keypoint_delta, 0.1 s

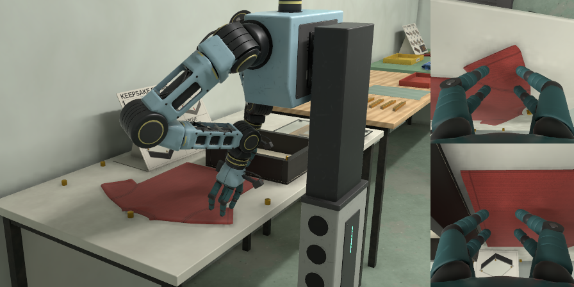R 75 571 1631, -28 94 20, -57 1 -82, 40, tips 19 -28 131, 19 28 131, -19 28 131, -19 -28 131. L 19 604 1365, -27 96 13, -47 -1 -88, 40, tips 19 28 131, 19 -28 131, -19 -28 131, -19 28 131. Base. Camera 1446, 0 30 96, 100 0 0

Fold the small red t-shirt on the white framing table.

R532519493483490517478490510t500500500i500500500m500500500r500500500 L515503510485494488469494504t500500499i500500500m500500500r500500500 B500500500
